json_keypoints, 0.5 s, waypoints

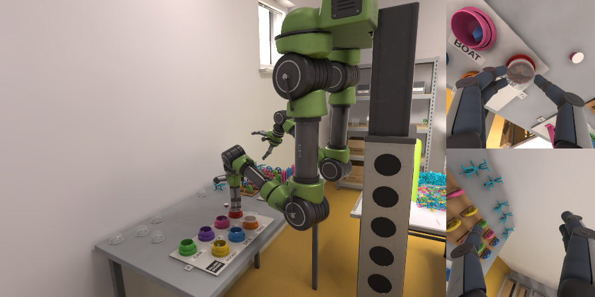R 515 -355 223, 86 -27 -43, 42 -12 90, 126, tips 0 -75 146, 12 74 147, -12 74 147. L 424 61 59, 0 0 -100, 61 -79 0, 41, tips 0 30 145, 12 -29 146, -12 -27 146. Base. Camera -166 953 532, 57 -80 -21, -82 -57 -6
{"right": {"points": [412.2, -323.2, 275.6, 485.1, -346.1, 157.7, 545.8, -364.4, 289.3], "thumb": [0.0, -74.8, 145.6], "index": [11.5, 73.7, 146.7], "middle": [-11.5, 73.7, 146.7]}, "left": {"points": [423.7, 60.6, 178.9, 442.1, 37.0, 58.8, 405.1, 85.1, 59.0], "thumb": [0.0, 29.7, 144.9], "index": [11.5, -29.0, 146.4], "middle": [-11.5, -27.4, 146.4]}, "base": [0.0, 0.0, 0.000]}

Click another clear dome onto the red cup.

{"right": {"points": [411.9, -323.2, 275.8, 484.8, -346.1, 157.9, 545.6, -364.3, 289.5], "index": [11.5, 73.6, 146.8], "middle": [-11.5, 73.6, 146.8]}, "left": {"points": [423.3, 60.5, 166.0, 437.2, 42.8, 46.0, 409.3, 79.0, 46.1], "thumb": [0.0, 14.2, 140.9], "index": [11.5, -16.2, 143.3], "middle": [-11.5, -15.4, 143.4]}, "base": [0.0, 0.1, 0.000]}
